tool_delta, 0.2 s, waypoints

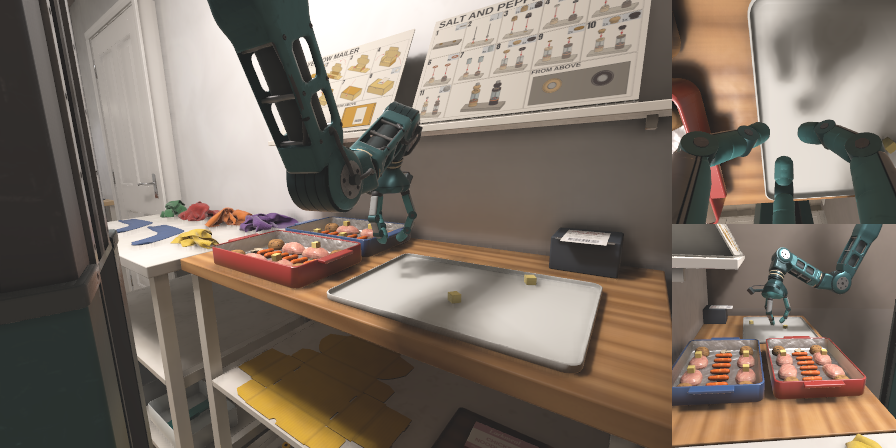R 109 178 751, 2 100 -8, 32 -8 -94, 31, tips 0 -24 152, 20 12 153, -21 12 153. Base. Camera 270, -1 19 98, 100 5 0

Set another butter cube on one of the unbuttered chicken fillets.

R550543509501500516499t500500500i500500500m500500500 B500500500
